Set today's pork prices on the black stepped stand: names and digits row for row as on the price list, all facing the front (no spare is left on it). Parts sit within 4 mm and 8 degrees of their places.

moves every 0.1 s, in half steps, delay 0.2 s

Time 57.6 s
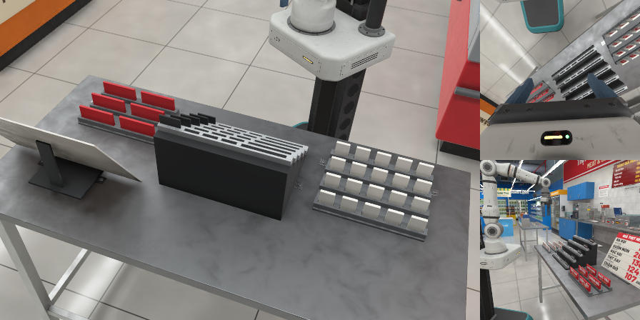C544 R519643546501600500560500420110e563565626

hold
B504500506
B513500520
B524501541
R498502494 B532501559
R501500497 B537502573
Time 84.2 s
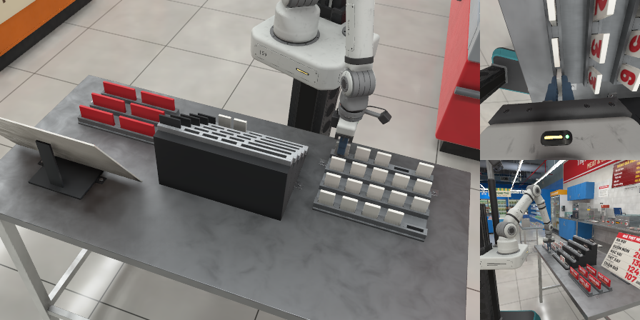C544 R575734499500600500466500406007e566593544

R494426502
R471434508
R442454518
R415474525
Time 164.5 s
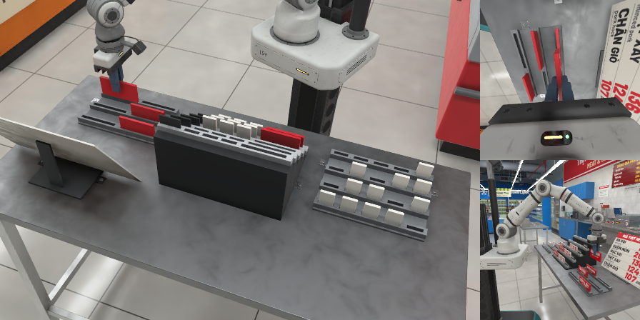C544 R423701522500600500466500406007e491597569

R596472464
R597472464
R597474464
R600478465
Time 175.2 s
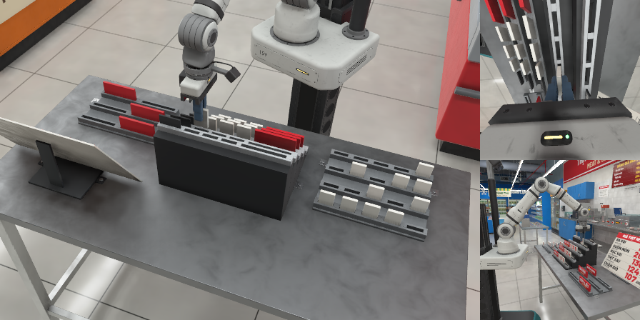C544 R478696487500600500465500406007e518588556

hold
R500500500
hold
R500502500
R501506502
R501510502
R500514500
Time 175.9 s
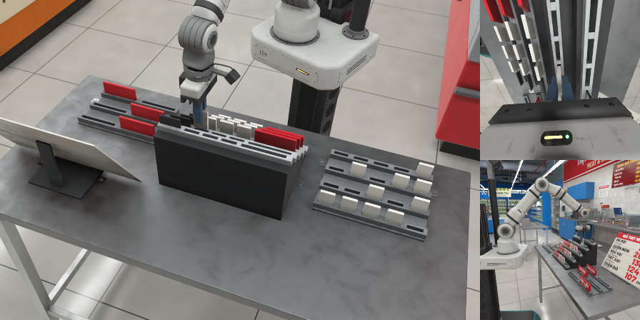C544 R478697487500600500466500406007e518589556

R500518500
R502522499
R500520500
R500512500
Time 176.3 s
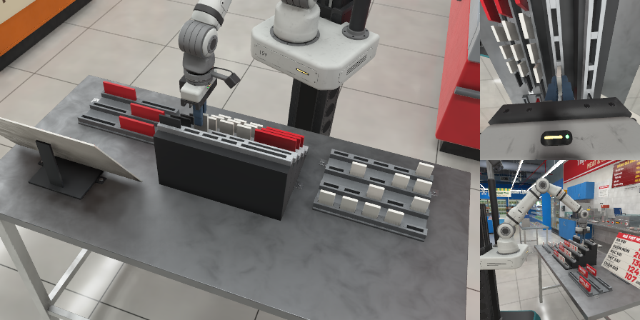C544 R478700487500600500466500406007e517590555

hold
hold
R500500500500500500513
hold
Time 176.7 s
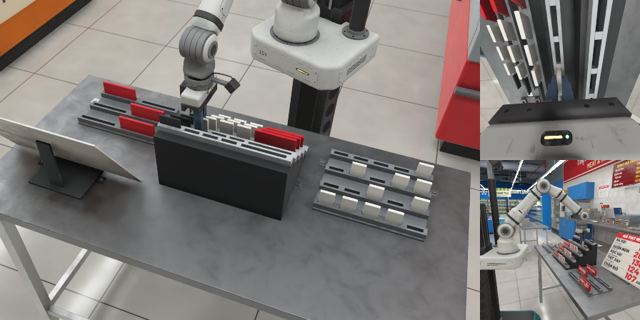C544 R478703487500600500465500406007e517591554

hold
hold
hold
hold
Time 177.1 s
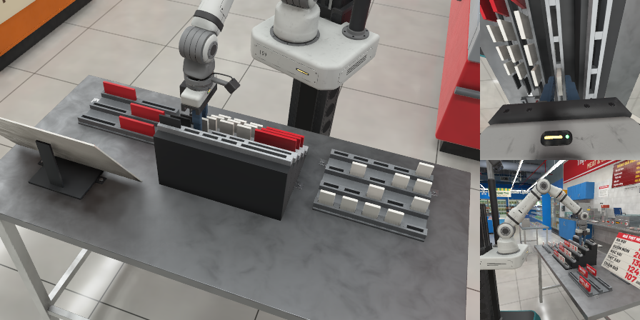C544 R478703487500600500465500406020e517591554

R500482500
R503462501
R515442500
R532434499
R564448497
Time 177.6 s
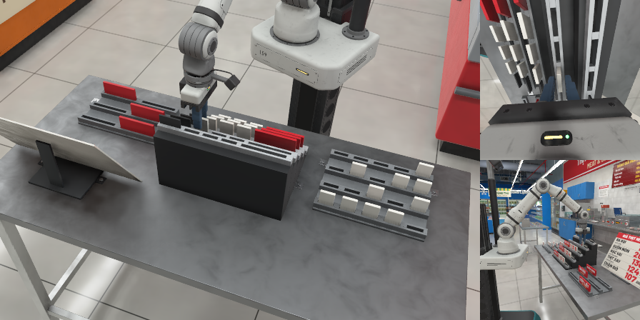C544 R478699487500600500465500406020e518589555

R592470498
R609490496
R611502495
R609510496
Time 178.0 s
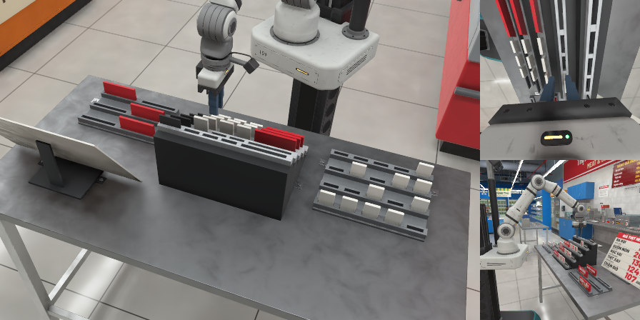C544 R491689486500600500466500406020e526583560

R610514497
R610518497
R609520496
R609522496
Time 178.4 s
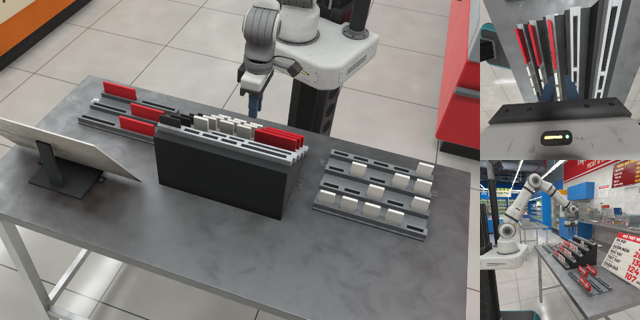C544 R514690485499600500465500406020e536580561

R609524496
R609526496
R609526496499498498500
R609526496
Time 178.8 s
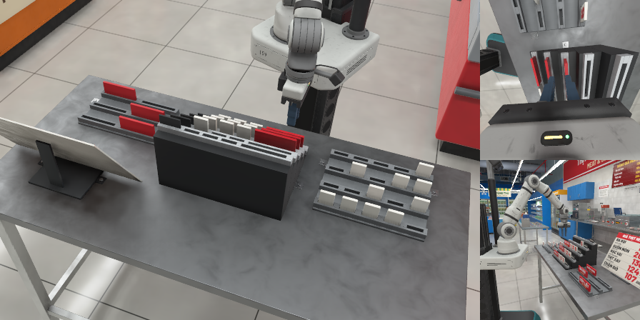C544 R538695484499600500465500406020e546580559

R607528496499500498500
R606528495
R606528495
R607530496
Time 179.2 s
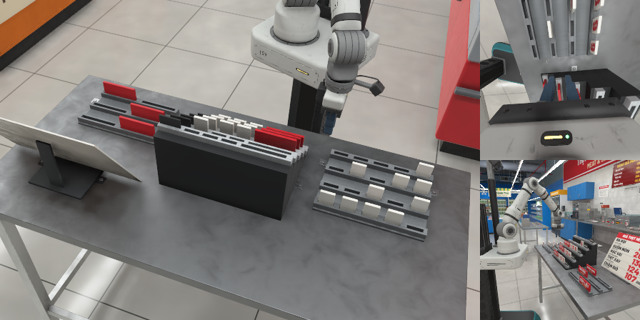C544 R562701483499600500466500406020e556583555

R607532496
R607532496
R606532495
R606534495
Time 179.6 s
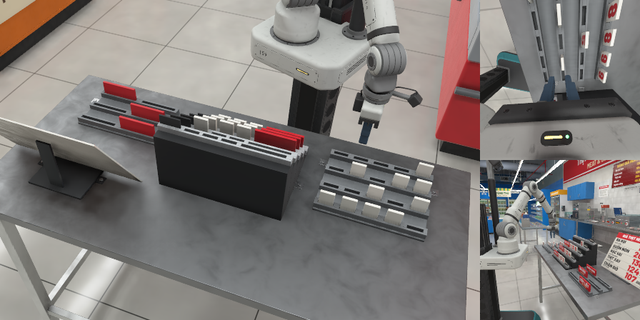C544 R585708482499600500466500406020e567588551

R604536495
R601536497
R592536498
R577534498
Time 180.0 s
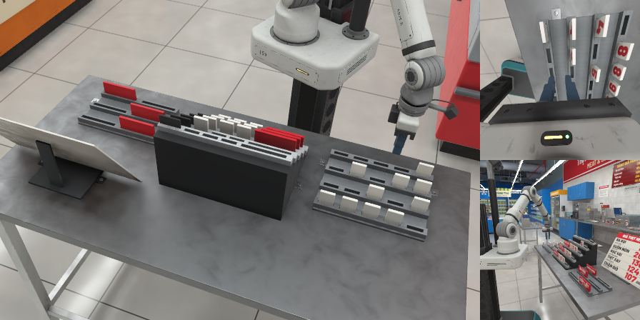C544 R608715480499600500466500406020e580596546

R559530497
R538522497
R519516499
R506512500
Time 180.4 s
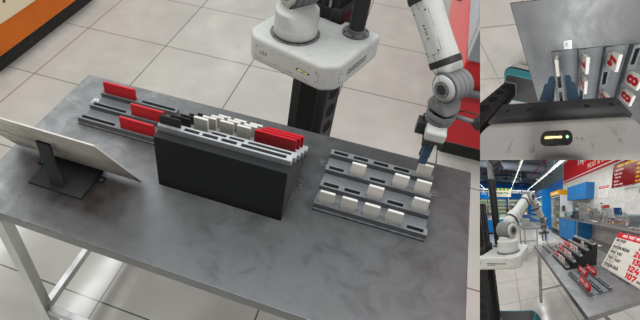C544 R624723480499600500466500406020e590604543

R502508499
hold
hold
hold
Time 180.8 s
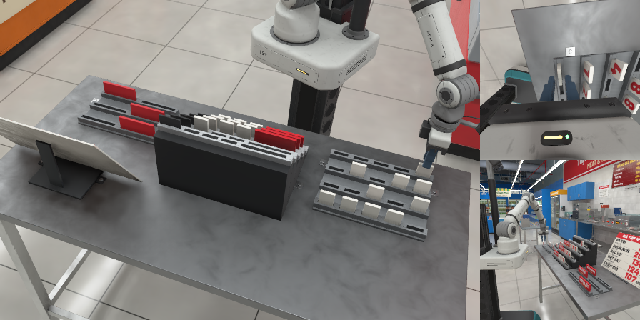C544 R627726480500600500466500406020e592607542

R500520500
R500540500500500500494
R500544500
R500530500
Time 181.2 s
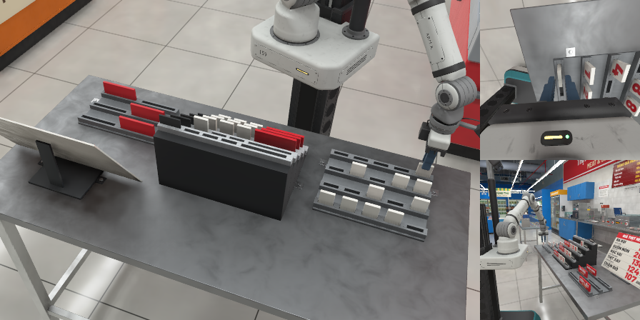C544 R627728480500600500466500406020e592608542

R498516501
hold
R500500500
R500498500500500500486
